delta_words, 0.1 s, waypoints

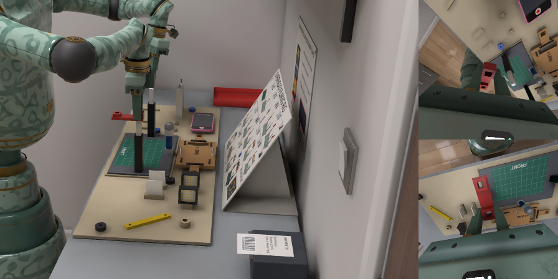R -168 549 1448, 1 100 1, 3 -1 100, 26. L -170 541 1789, -14 98 -11, 59 0 -81, 26. Base. Camera 741, 2 39 92, 100 -4 0

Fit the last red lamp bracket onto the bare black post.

R right 0 close 25 L left 1 up 21 near 65 tipnear 1 cw 29 tipleft 4 close 26 B500499500
